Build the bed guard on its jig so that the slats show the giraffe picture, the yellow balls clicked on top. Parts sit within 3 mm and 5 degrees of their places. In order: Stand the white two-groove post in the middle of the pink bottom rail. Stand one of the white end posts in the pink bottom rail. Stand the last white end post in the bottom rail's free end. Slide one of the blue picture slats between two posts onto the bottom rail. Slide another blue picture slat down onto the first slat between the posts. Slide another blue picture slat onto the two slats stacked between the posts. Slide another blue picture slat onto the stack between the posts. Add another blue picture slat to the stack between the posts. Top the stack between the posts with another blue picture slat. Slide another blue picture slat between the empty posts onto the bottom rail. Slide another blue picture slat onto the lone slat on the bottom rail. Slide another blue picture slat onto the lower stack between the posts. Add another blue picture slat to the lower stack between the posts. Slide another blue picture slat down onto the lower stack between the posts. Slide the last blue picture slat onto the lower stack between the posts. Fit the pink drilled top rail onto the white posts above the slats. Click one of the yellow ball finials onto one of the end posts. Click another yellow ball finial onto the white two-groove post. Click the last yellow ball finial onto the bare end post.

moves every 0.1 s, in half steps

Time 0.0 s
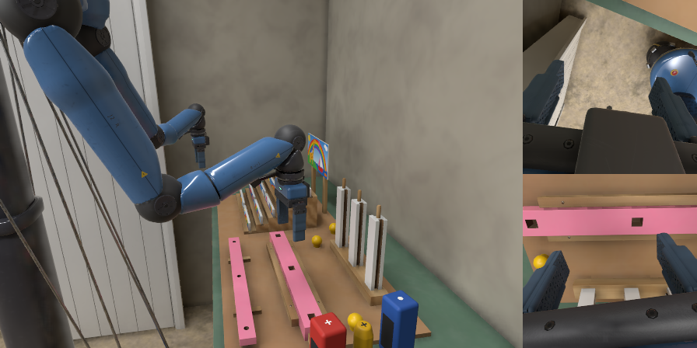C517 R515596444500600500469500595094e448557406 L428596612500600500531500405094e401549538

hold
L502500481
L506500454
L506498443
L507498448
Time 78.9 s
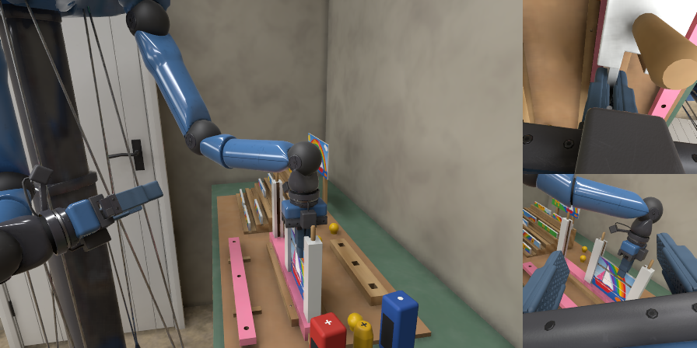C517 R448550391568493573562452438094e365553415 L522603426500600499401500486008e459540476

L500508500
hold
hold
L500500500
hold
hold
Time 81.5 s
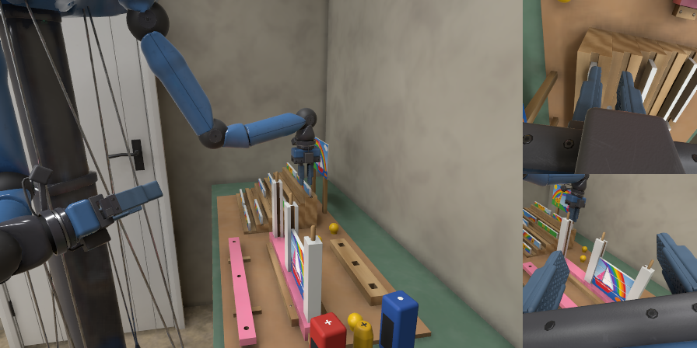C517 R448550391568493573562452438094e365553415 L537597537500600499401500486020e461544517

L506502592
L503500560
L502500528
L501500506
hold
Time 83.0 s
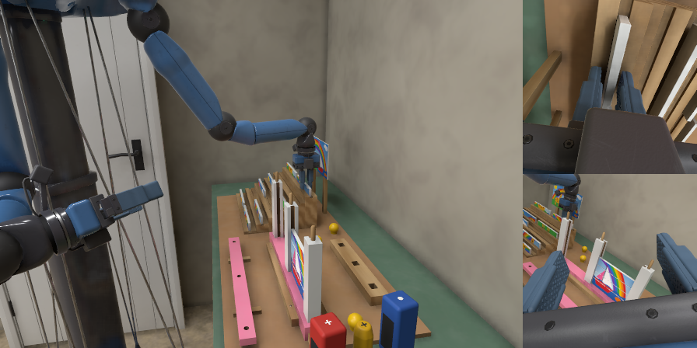C517 R448550391568493573562452438094e365553415 L539607555500600500401500486020e466540524

L500500500
L500500500500500500480
hold
hold
hold
hold
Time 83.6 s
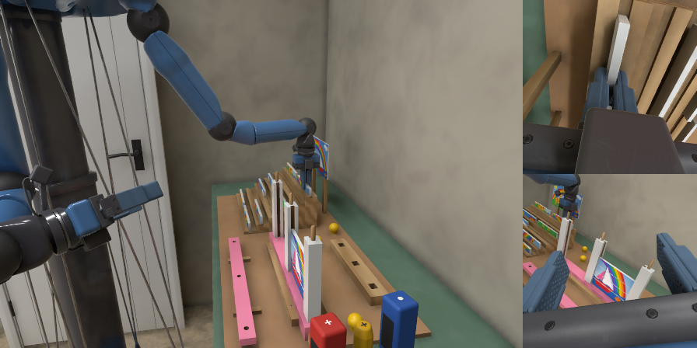C517 R448550391568493573562452438094e365553415 L539607555500600500401500486008e466540524

hold
hold
hold
L500468500
L500440491
L498438457
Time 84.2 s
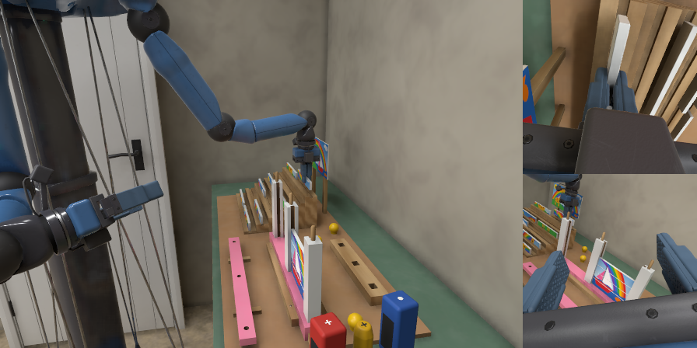C517 R448550391568493573562452438094e365553415 L540599554501600500401501485008e465540524

L494450419
L494464393
L492476379
L492480374498500501500
L495482375
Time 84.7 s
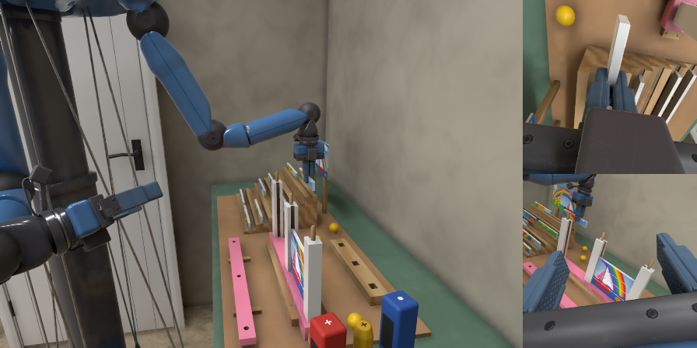C517 R448550391568493573562452438094e365553415 L538590522500600500401500485008e460545512

L494482374
L494482374
L492482374
L492480374
L494480374
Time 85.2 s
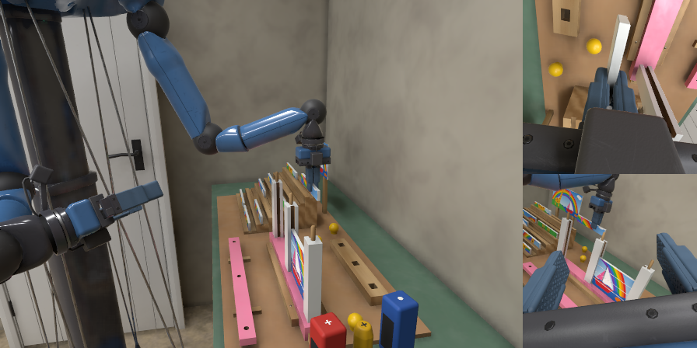C517 R448550391568493573562452438094e365553416 L536585487500600500401500485008e459545501

L495482375
L495482375
L495480375
L493480376
L493480376
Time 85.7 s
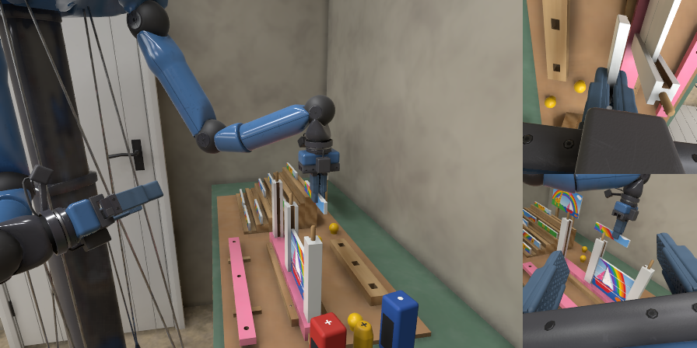C517 R448550391568493573562452438094e365553415 L534580452500600500401500485008e463541487

L494480380
L494482389
L495486417
L496490447
L498494470
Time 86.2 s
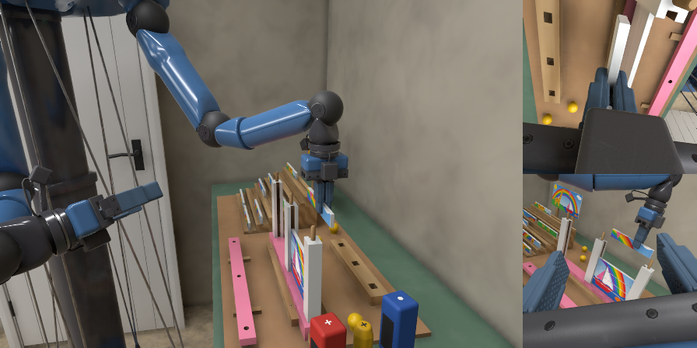C517 R448550391568493573562452437094e365553415 L533577430500600500401500485008e468534474

L500496485
L499498494
hold
hold
L477504497
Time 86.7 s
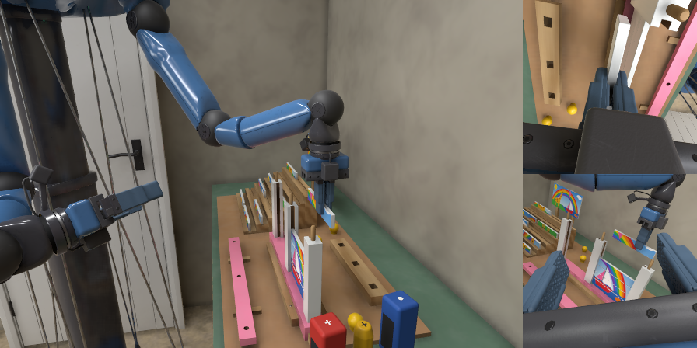C517 R448550391568493573562452438094e365553415 L533576427500600499401500485008e469533473

L454506494
L449506494502500499500
L458506495
L474510496
L488512497
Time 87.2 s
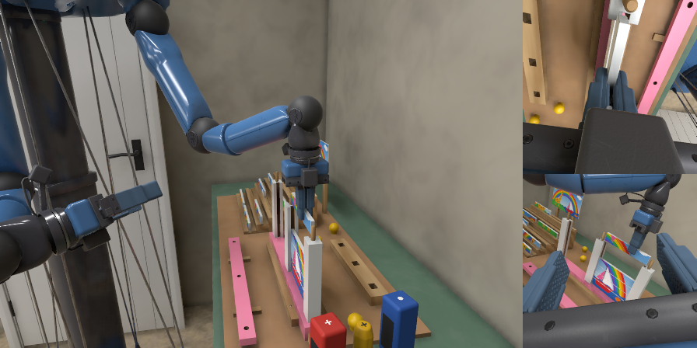C517 R448550391568493573562452438094e365553415 L522579426501600500401501485008e461538474

L497512499
L500512500
L501508502
hold
hold
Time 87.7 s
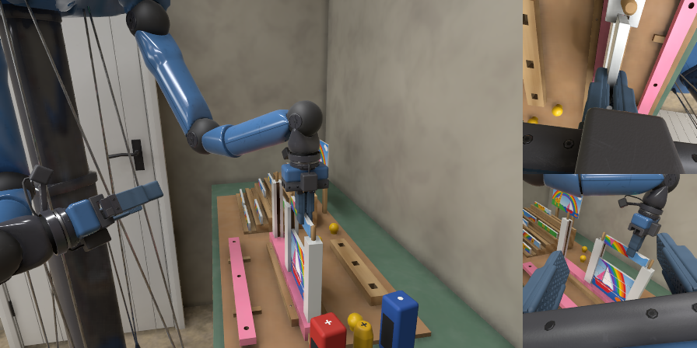C517 R448550391568493573562452438094e365553415 L522581426500600500401500485008e461539475

hold
L500528500
L500556500
L498562501
L500550500
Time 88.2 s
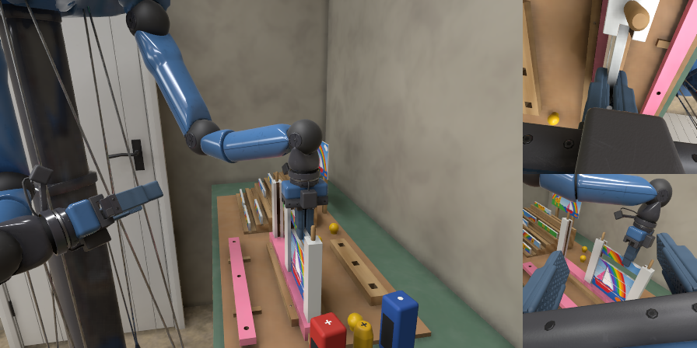C517 R448550391568493573562452438094e365553415 L522592426500600500401500485008e460540475

L500536500
L500522500500500500512
L500510500
L500502500
hold
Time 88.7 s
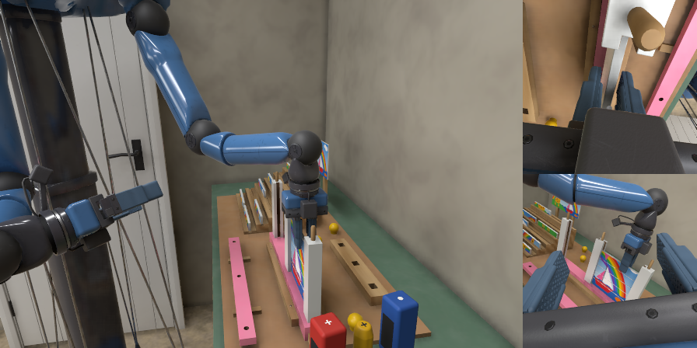C517 R448550391568493573562452438094e365553415 L522596426500600500401500485020e459540475

hold
hold
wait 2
L498472501
L494448507
L472452535497500497500
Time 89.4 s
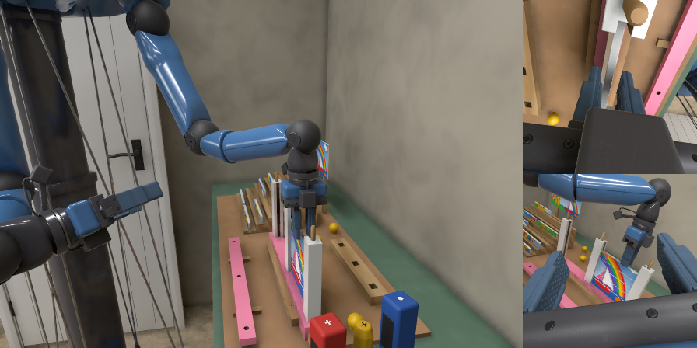C517 R448550391568493573562452438094e365553415 L521589427501600500401501485020e459540476

L445466568496500495500
L433478591496500495500
L435486604496500495500
L448498613
L463508617
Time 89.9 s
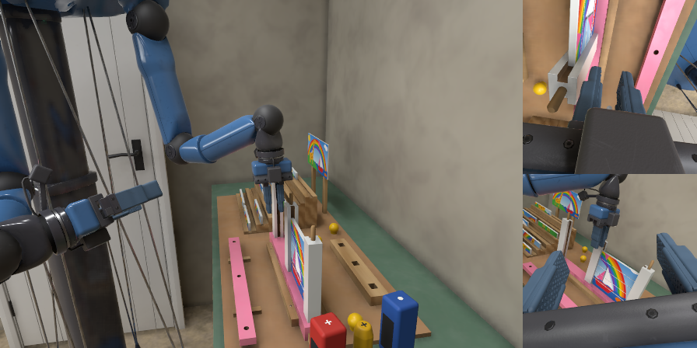C517 R448549391568493573562452438094e365553415 L505585454505600496401504485020e439551494

L472514622502500504500
L477518624
L479518624502500504500
L477518624502500504500
L477516624502500504500
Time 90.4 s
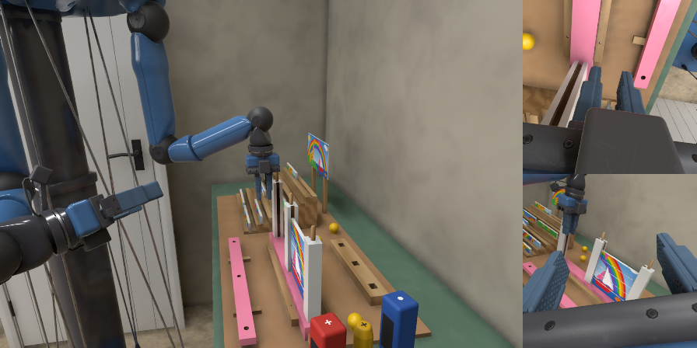C517 R448550391568493573562452438094e365553415 L498589488502600496401501485020e423553505

L479518625503500503500
L484520626503500503500
L486522625
L490524625503500501500
L495526625
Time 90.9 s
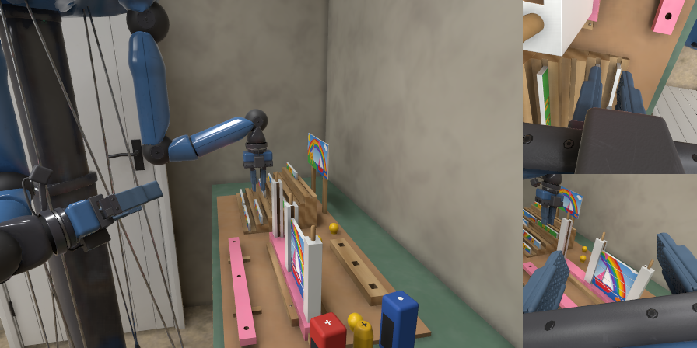C517 R448550391568493573562452438094e365553415 L494595522500600496401499485020e418553505

L499528625504500500500
L502530626
L504532625
L504532625
L505530625
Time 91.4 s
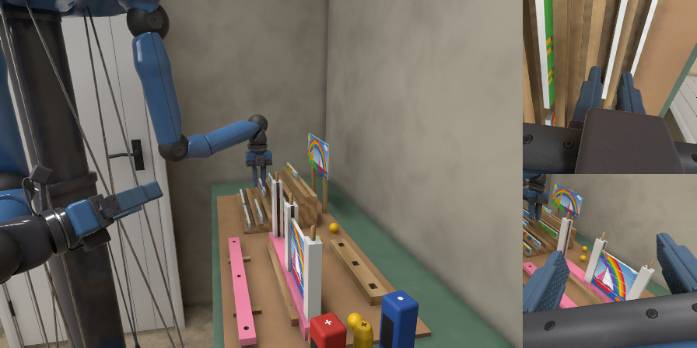C517 R448550391568493573562452438094e365553415 L495603556500600497401500485020e429553510

L505530625504500500500
L504530625
L504530625
L505530623
L503528615
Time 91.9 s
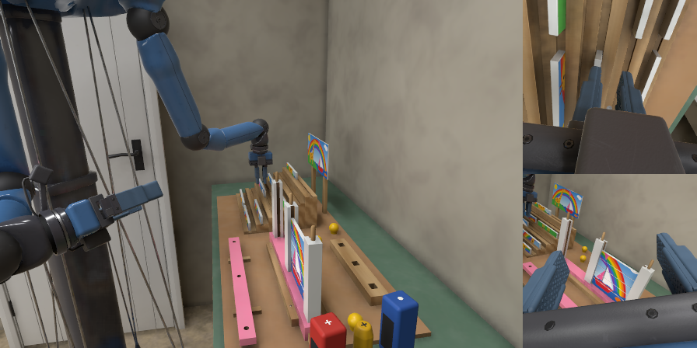C517 R448550391568493573562452438094e365553415 L496612590500600498401499485020e443548528

L503522589504500498500
L501514561
L500506530
hold
hold
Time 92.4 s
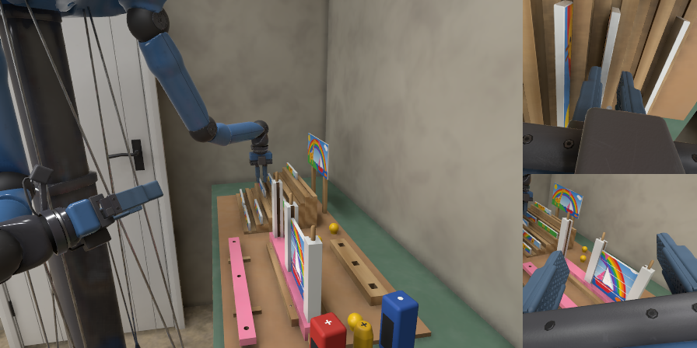C517 R448550391568493573562452438094e365553415 L496614601500600500401500485020e448543538

hold
L505520502
L511540504498500501500
L508544503
L503534501
